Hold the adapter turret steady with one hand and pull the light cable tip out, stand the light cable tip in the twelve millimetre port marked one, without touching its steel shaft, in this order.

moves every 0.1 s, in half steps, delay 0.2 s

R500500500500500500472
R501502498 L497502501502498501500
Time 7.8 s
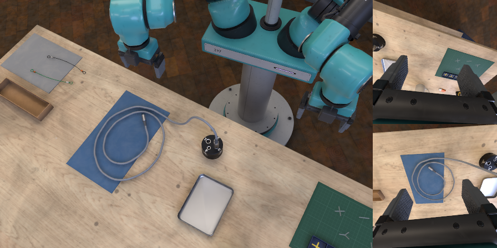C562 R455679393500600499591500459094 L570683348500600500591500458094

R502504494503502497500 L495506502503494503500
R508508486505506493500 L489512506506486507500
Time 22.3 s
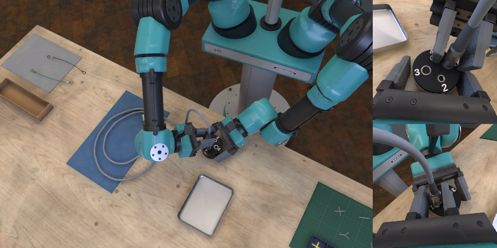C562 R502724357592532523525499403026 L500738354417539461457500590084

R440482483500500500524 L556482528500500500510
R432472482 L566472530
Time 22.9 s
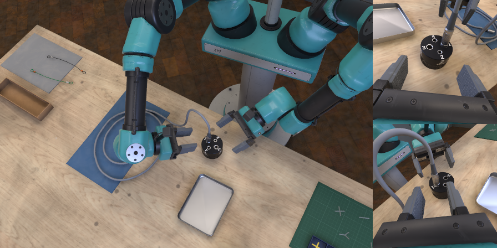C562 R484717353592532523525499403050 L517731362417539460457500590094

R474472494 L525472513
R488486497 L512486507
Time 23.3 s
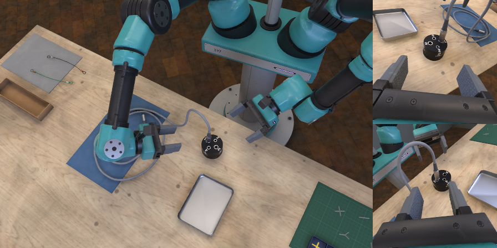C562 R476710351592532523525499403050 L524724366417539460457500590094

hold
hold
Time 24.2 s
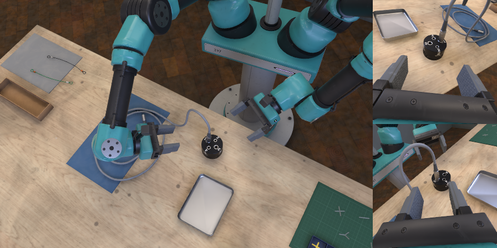C562 R476709350592532523525499403050 L524724366417539461457500590094

done
